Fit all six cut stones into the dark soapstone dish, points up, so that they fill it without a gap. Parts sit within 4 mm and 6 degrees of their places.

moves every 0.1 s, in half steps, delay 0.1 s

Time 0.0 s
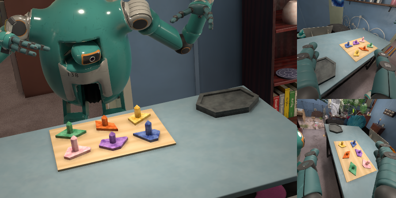C525 R394626641594531486495470405126t500425646i512574647m488574647e299667672 L532626684464524410407491535126t500575645i512426647m488426647e524675766

hold
R501508498e490498505 L501508498e502508494
R499526497503500499500e474498512 L499524497503500499500e502526485
R499542497e465508514 L499540497e503544481
R498548499e463512514 L500548500e499554478
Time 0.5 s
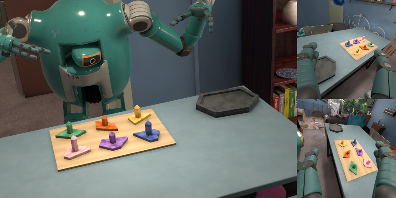C525 R394631641594532486495471404126t500425646i512574647m488574647e297667673 L532630684464525410407491534126t500575645i512426647m488426647e524677765

R497548501e432456544 L502548501e497558479
R499542502497500501500e413390570 L502544501e498552480
R502534501497502501500e436378564 L499536502e501546484
R503522499e469420537 L499526502497500501500e509538486
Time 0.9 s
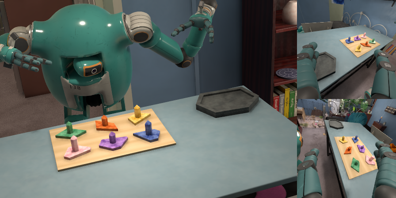C525 R394641641594532486496471404126t500425646i512574647m488574647e283657683 L532640684464525410407491534126t500575645i512426647m488426647e523689760

R502506501498500499500e490466515 L499510502e510524488
Re497492505
R498498499 L500498500
hold
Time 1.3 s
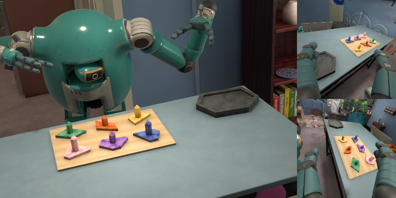C525 R394642641594532485495470405126t500425646i512574647m488574647e279646688 L532642684465523410407492534126t500575645i512426647m488426647e525695758

hold
B499499502
B493496512
B484489529
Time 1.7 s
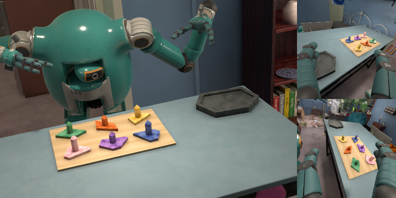C525 R394643641594531486496470405126t500425646i512574647m488574647e279646688 L532642685465524409406491534126t500575645i512426647m488426647e525695758

B476482546
R494500506498500499500 B470478556
R496500502 B469477558
B473480551
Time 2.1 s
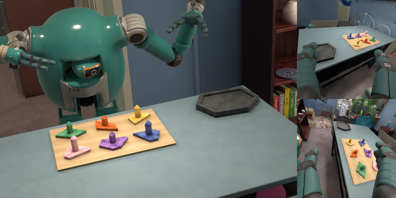C525 R397643649595531500509470405126t500425646i512574647m488574647e277647680 L527642712478524405402491520126t500575645i512426647m488426647e512695780

B480485538
B490493519
hold
hold
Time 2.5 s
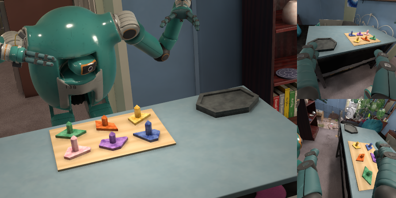C525 R399642655595531509518470406126t500425646i512574647m488574647e276647672 L522642730488523404401492511126t500575645i512426647m488426647e498695799

hold
hold
hold
hold
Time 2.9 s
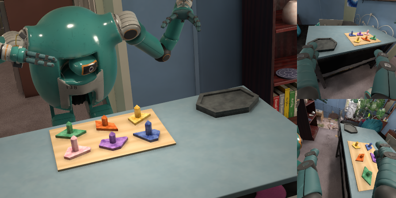C525 R399643654595531508518470406126t500425646i512574647m488574647e277647672 L523642729487524404401491511126t500575645i512426647m488426647e499695799

R493500493500504500500 L504508490500502507500t500498500i500502500m500502500
R481500486500510500500 L505516477499504513500t500490500i500510500m500510500
R463500472500518500500 L507528455498508525500t500488500i500512500m500512500
R448500462500526500500 L507538433500512538500t500489500i500511500m500511500
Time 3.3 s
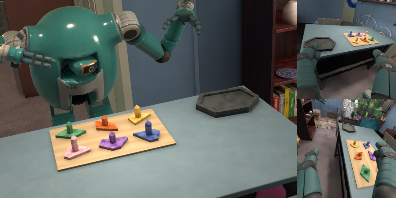C525 R396643652595531503513470406126t500425646i512574647m488574647e276649674 L524644725483522404402484514119t500569646i512432647m488432647e499696798

R434500458500532500500 L502544411503516544500t500492500i500511500m500511500
R424500459500534500500 L492546396506520546500t500494500i500511500m500511500
R417502462500536500500 L479542387508522543500t500495500i500511500m500511500
R417502467500536500500 L468534385510524540500t500494500i500511500m500511500
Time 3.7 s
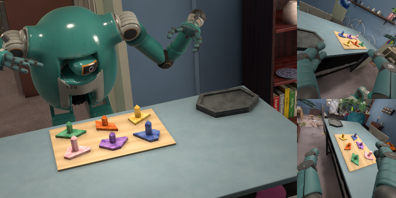C525 R382642642593531480490470405126t500425646i512574647m488574647e272659687 L522654705464516408416453525095t500558646i512446647m488446647e502700789

R416500475500536500500e493524578 L457524388514524535500t500493500i500511500m500511500
R414500479502536501500e492508585 L448520391516524531500t500492500i500511500m500511500
R423500487500532500500e489476597 L445512406516522524500t500492500i500511500m500511500
R433500491500526500500e484438604 L448506422515520517500t500491500i500512500m500512500
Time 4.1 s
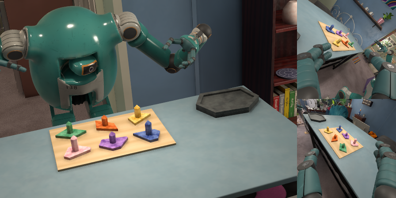C525 R363642636584531456465470411126t500425646i512574647m488574647e271665704 L512660681444513418436430533074t500550646i512459647m488459647e511702776

R441500496500522500500e489420604 L452502434513518513500t500491500i500512500m500512500
R458500499500516500500e496398592 L458500450509514508500t500491500i500505500m500505500e520492472
R471500501500512500500e504374580 L466498464507508504500t500490500i500506500m500506500e519490470
R476502501500510500500e514374563 L472500470508508503500t500489500
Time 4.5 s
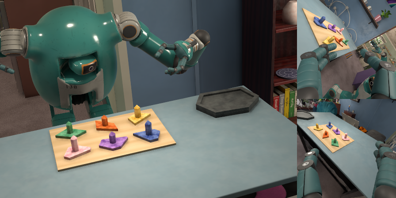C525 R352642635577531444452470417126t500425646i512574647m488574647e268649726 L502660668433514427447423534053t500540646i512470647m488470647e519699766

R475502498499512502500e523386550 L473498471507508504500t500499499i500502499m500502499
R472500496499512502500e521418537 L472498470507508504500t500492498i500508498m500508498
R473502497500510500500e518448528 L463498465510510504500t500495500i500501500m500501500
R474500500500510500500e516466527 L438494449514516504500t500493499i500504499m500504499
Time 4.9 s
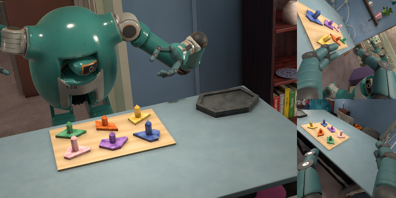C525 R346642634572531438446470422126t500425646i512574647m488574647e272625737 L495660661428516432451419533039t500532645i512475646m488475646e523698759

R476502501500510500500e516474524 L411492435519520503500t500487497i500508498m500508498
R486502500e509486515 L398490433522522499500t500499500i500498500m500498500
Re502496504 L390490438522522495500i500496501m500496501
L385490446523520491500
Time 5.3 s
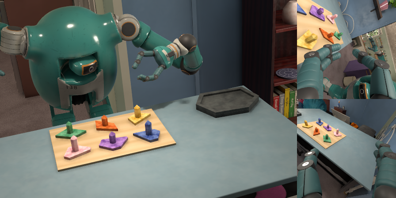C525 R342643634569531434442470425126t500425646i512574647m488574647e275619742 L475659648418524447457414528028t500524644i512478645m488478645e530691741

L382490454523518486500e502448376
L381492463523516482500e488446369
L377494470521514478500e473442370
L375500478520510472500e459436370
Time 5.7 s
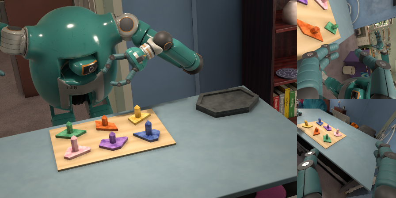C525 R342643634569531434442470425126t500425646i512574647m488574647e275619742 L450657638416541464450415519036t500527645i512474646m488474646e531679714

L373506484518506464500e445432370
L373516488515500457500e427426371
L379522493510494454500e411422382
L396530496503488450500e403424399
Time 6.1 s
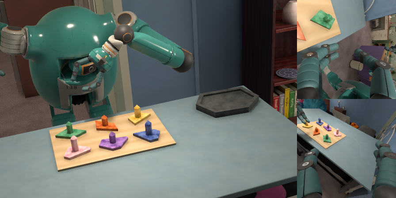C525 R342643634569531434442470425126t500425646i512574647m488574647e275619742 L422660635430567473429430510036t500527645i512474646m488474646e519665686

L416534494497484448500
L438538489490480451500
L457536485484478454500
L478532479477476457500
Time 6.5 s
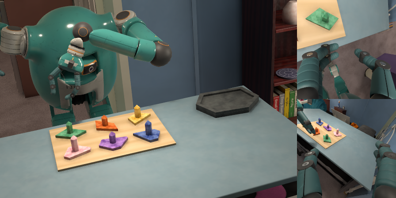C525 R342643634569531434442470425126t500425646i512574647m488574647e275619742 L406668633463586464408461501036t500527645i512474646m488474646e498649667

L494524472472474461500
L507516467469474464500
L516508463466476467500e453452489
L522500462465478473500e463434495
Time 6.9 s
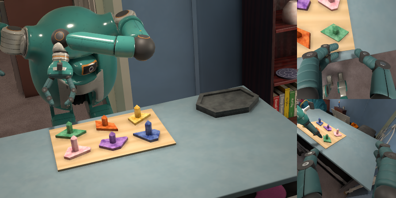C525 R342643634569531434442470425126t500425646i512574647m488574647e275619742 L407673624501580439401491486036t500527645i512474646m488474646e480637661

L523492463466480479500e474430500
L520492472476488485500e482446503
L515494484486494491500e489472502
L508496491493496496500e494486501
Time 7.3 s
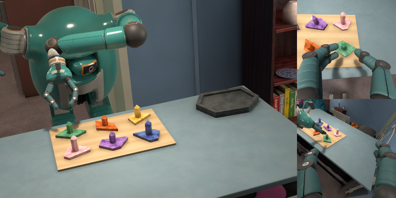C525 R342643634569531434442470424126t500425646i512574647m488574647e275619742 L412671618516566427403499477036t500527645i512474646m488474646e476626661

Le500496500
hold
hold
hold
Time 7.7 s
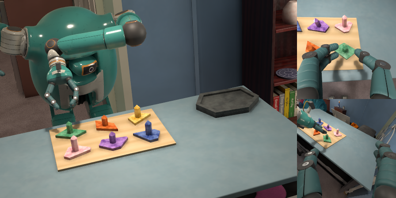C525 R342643634569531434442470425126t500425646i512574647m488574647e275619742 L412671618518565426403500476036t500527645i512474646m488474646e476625661

L500502500
R500500500 L502512497t500496500i500504500m500504500
L504524490
L505542484t500498500i500501500m500501500
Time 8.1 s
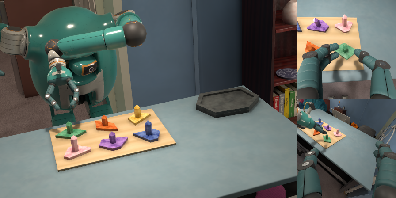C525 R342643634569531434442470425126t500425646i512574647m488574647e275619742 L413672617518565426403500476033t500525645i512476646m488476646e476625661

L508552479t500491497i500507498m500507498
L509554475t500497500i500502500m500502500
L508548476t500492498i500507499m500507499
L505536482t500501501i500500501m500500501
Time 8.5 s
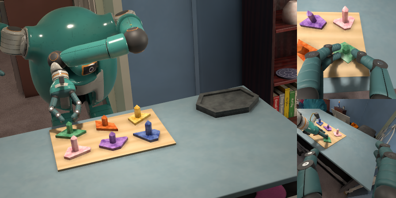C525 R342643634569531434442470425126t500425646i512574647m488574647e275619742 L415683612518565426403500476022t500520644i512480646m488480646e477631660

L503522488t500504501i500498501m500498501
L502512494
L501504498t500503501
hold
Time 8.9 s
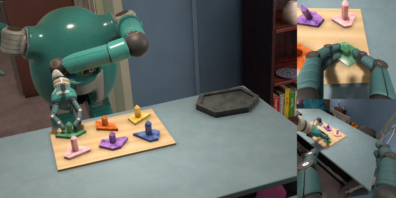C525 R342643634569531434442470425126t500425646i512574647m488574647e275619742 L415688610518565426403500476026t500522645i512479646m488479646e477635660

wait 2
Lt500496500i500504500m500504500
Lt500495500i500505500m500505500
Li500505500m500505500
Lt500495500i500505500m500505500
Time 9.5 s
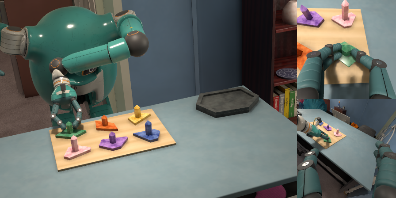C525 R342643634569531434442470425126t500425646i512574647m488574647e275619742 L415687610518565426403500476020t500519645i512482647m488482647e477635660

Lt500495500i500501500m500505500
Lt500501500m500505500
Lt500501500m500502500
Lt500496498i500505498m500502499
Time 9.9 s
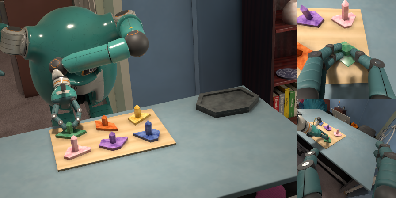C525 R342643634569531434442470425126t500425646i512574647m488574647e275619742 L415687610518565426403500476016t500518646i512482647m488487647e477635660

Lt500490497i500507498m500503498
Lt500491497i500507498m500504498
hold
Lt500494498i500508498m500505498
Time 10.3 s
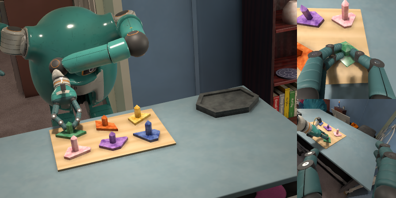C525 R342643634569531434442470425126t500425646i512574647m488574647e275619742 L415687610518565426403500476013t500515645i512483647m488487646e477635660

L500498500
L500490500
L502480501i500508497
L506468502t500493497
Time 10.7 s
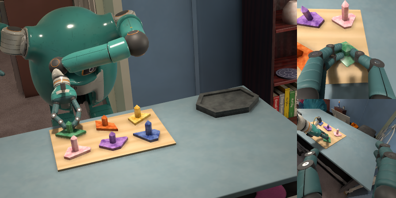C525 R342643634569531434442470425126t500425646i512574647m488574647e275619742 L415686610518565426403500476013t500516645i512484647m488487646e477634660

L515458502
L538444507500502500500t500492497i500508497m500506498
L561436512500504500500t500491497i500509497
L588442518500508500500
